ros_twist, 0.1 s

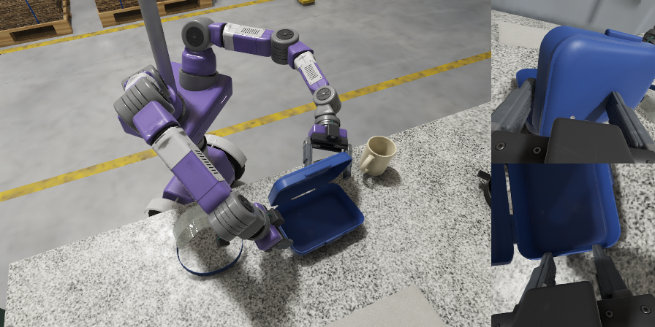R 559 -421 50, 35 41 -84, 76 -65 0, 50. L 619 -236 110, 28 -94 -22, -93 -31 17, 94. Camera 615 -748 741, -25 56 -79, 92 39 -1

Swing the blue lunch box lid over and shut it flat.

right_twist: {linear: {x: 0.000, y: 0.000, z: 0.000}, angular: {x: 0.00, y: 0.00, z: 0.00}}
right_gripper: {position: 0.050}
left_twist: {linear: {x: 0.060, y: -0.054, z: -0.012}, angular: {x: -0.28, y: 0.54, z: 0.33}}
left_gripper: {position: 0.094}
